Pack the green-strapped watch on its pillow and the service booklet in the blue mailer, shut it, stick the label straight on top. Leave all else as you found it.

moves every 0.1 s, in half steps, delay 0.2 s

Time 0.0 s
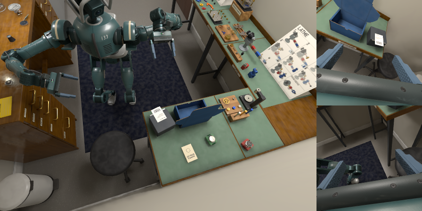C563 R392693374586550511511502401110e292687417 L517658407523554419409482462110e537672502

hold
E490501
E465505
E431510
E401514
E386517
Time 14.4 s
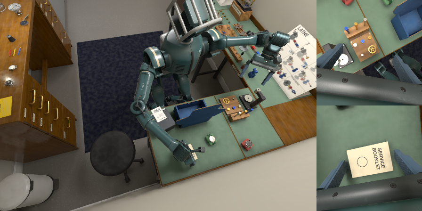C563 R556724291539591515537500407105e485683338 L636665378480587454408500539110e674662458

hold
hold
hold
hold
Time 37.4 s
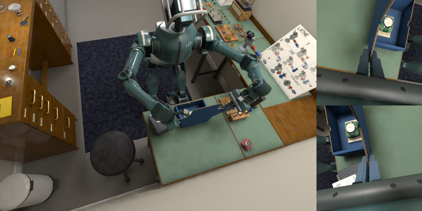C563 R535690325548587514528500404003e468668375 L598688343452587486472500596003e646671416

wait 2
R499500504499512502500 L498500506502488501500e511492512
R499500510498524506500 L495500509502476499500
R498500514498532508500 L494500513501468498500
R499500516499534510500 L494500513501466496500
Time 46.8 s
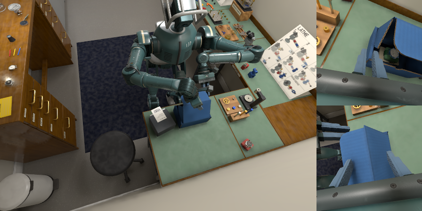C563 R563681351548586515528501404075e474660376 L584696371519562423406490469013e646657420

L531494453526514524500
L525496445526514524500e517514522
L521496444524514526500
L523494444524512526491
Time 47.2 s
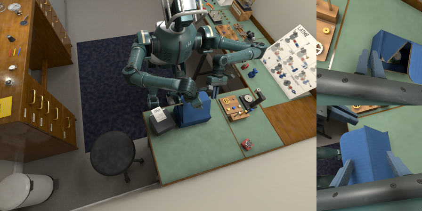C563 R563681351548586515528501404075e474660376 L593694364500576436406478475008e658663434

L522494446524512524500
L510498445524514524500
L494504442524514524500
R501504496 L476510439524514524500
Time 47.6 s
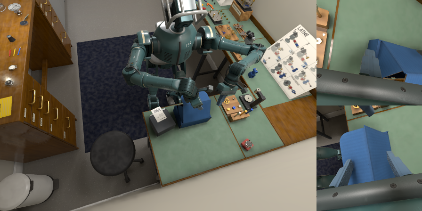C563 R563681351548586515528501404075e474660376 L597693352479585451409465478000e659666433

L459514436524514524500
L448518437524512524500
L446518436524512524500
L447522447520512523500
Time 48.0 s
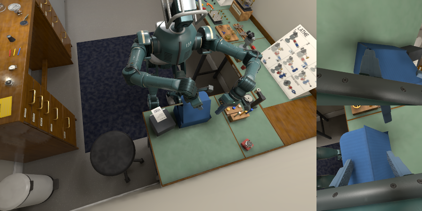C563 R563681351548587515528501404075e474660376 L591695340460586469414453481000e651668421

L446528463517510520500
L446532478516506515500
L446534486515506513500
L450536492513506512500
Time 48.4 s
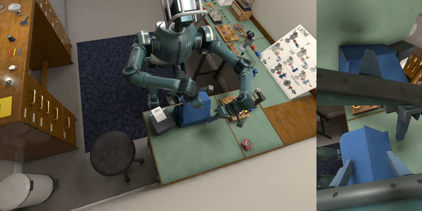C563 R563681351548587515528501404075e474660376 L580700330445582486420443480000e636672408

L460530494509506511500
L474520496
L488508497501502502500
hold
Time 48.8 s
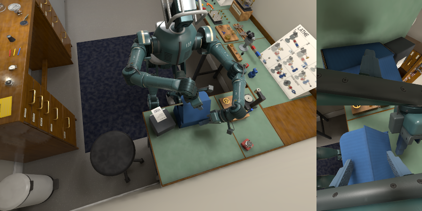C563 R563681351548587515528501404075e474660376 L570707329438578496424439478000e626677402

L500500500
hold
hold
L493506504
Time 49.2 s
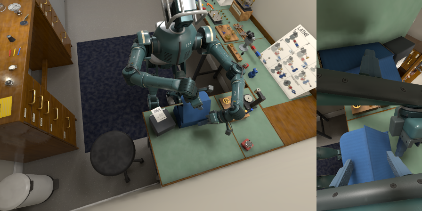C563 R563681351548587515528501404075e474660376 L569707328438578496424438478000e625677401

R500506494498500499492 L485510508500502500500
R499518489492504498500 L482512511500504500500
R499534483488506497488 L484510512500504500500
R499542481486506498500 L486508511
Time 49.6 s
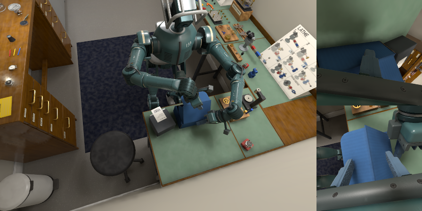C563 R563682351548586514528500404067e474661376 L567709330438578497424438479000e625678402

R501540484484504497493
R501538490485502495500
R500536494485500495500
R499534498486500498497
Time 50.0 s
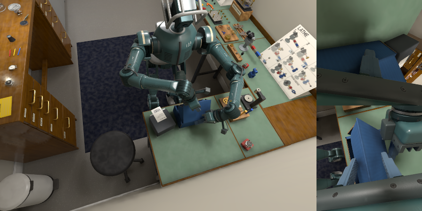C563 R563689348551586505525490404053e470663376 L565710331438578497424438480000e626679402

R499530504488502499500
R497530510490502497500
R495532517492500498500
R494534521
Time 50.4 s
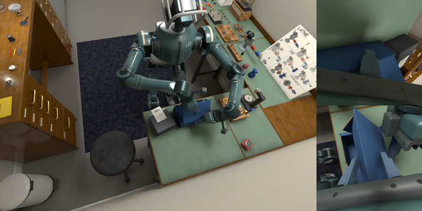C563 R563694349553585496525481405051e466666376 L565710331438578497424438480000e626679402

R493532523499500502513
R495528526503500503500
R494524527507500504524
R494522527510500503500
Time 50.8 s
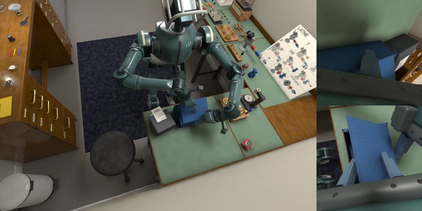C563 R562699353554584493525476406058e461669377 L565710331438578497424438480000e626679402

R493522529512500503513
R493526523
R496528513
R498528506e498506499
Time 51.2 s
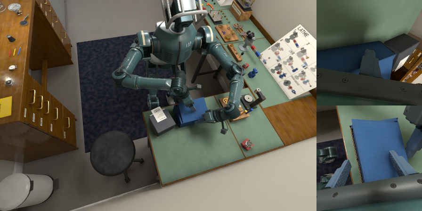C563 R560703358553585497525481405086e459670377 L565710331438578498424438480000e626679402

R499524504e496502501
R499516502
hold
hold
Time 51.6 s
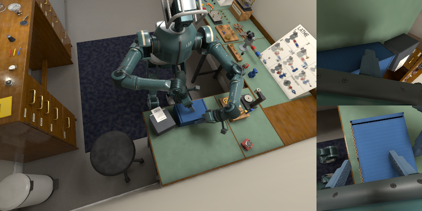C563 R560707360553585497525482405086e458671377 L565710331438578498424438480000e626679402

hold
hold
L501500498
hold
L501500498
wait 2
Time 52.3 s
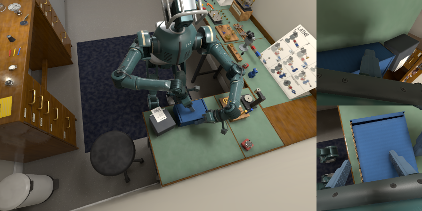C563 R560707360553585497525482405086e458671377 L565710331438578498424438480000e626679402

hold
R498482499 L509474497
R491460502499500502490 L520450497
R465456500488500505500 L536440521502502499500
R432470499475500507486 L548450548505504497500
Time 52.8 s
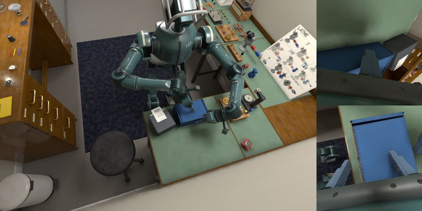C563 R560705360552585498525482405085e458671377 L567706330438578498424438480000e625678402

R409484496468502509500 L556462571510506495500
R403490496464502510489 L556474579512506495500
R401494498463502512500 L536486554507504496500
R401494498463500512488 L515496521
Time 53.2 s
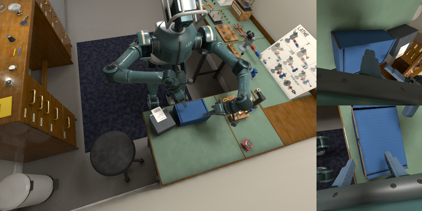C563 R545699359548586482526467409062e448666382 L576697341440580503422441479000e633673406

R399492497465500513500e419502562
R399490497463502512493e419506570
R401490498463502512500
R402492498466502511500
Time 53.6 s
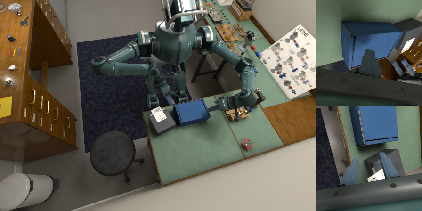C563 R524698359541582459529446421041e431667393 L580696346441580505421443479000e639673410

R415492498470500510500
R436492498477500508500
R465496498488500505500
hold
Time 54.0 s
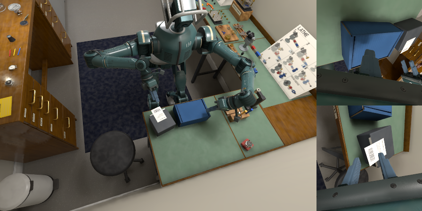C563 R505696358535572440533431436040e416671409 L580696346441580505421443479000e639673410

R500500500
hold
R501502496
R508516481
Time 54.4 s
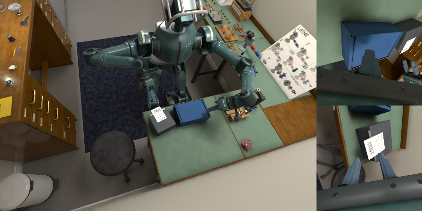C563 R502695358534571438534429438040e413673414 L580696346441580505421443479000e639673410

R517532465
R521538458500502500500
R520536460
R516532467
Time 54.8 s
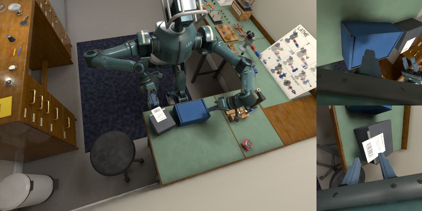C563 R504700354534571438534430438040e414673411 L580696346441580505421443479000e639673410

R512526474500500500486
R506510485
R504494495500500500478
R502484501
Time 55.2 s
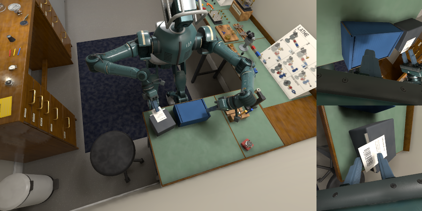C563 R507706347533571438533430437031e418675406 L580696346441580505421443479000e639673410

R503482497498500499482e500490500
Re499488502
R500496500
hold
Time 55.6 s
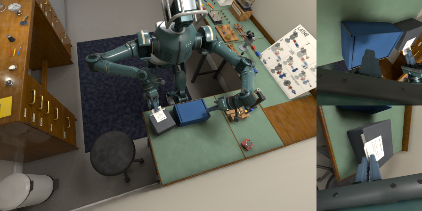C563 R508703347533571438533429438001e418674405 L580696346441580505421443479000e639673410

hold
hold
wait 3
R498500501
hold
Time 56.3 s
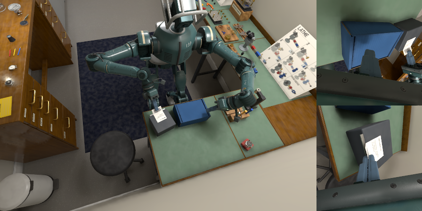C563 R508703347534570437533429438000e418673405 L580696346441580505421443479000e639673410

hold
R498484501
R498466501
R500450500
R502442499
R510440501
